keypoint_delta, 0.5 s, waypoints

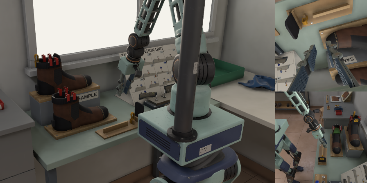R -49 575 1417, -23 93 30, -79 1 -62, 28. Base. Camera 757, 1 38 93, 100 -3 0

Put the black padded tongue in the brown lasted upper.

R582525528501500502501501502 B500500500
